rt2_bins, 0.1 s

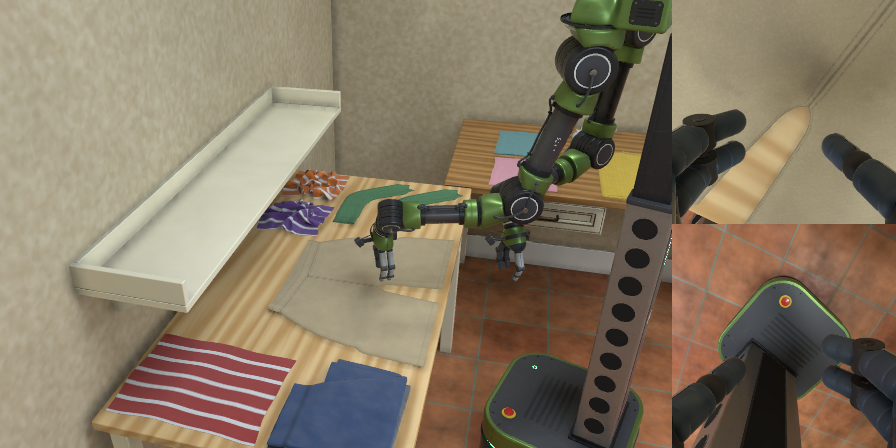R 202 186 74, 0 0 -100, 74 -67 0, 49, tips 0 -34 146, 12 32 146, -12 32 146. L 518 395 83, 0 0 -100, 74 -67 0, 50, tips 0 34 145, 12 -33 147, -12 -33 147. Base. Camera -268 1767 1182, 49 -71 -51, -83 -56 -2

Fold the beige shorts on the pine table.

0 128 128 128 128 128 128 154 128 128 128 128 128 128 128 128 128 128 128 128 128 128 128 154 128 128 128 128 128 128 128 128 128 124 149 122
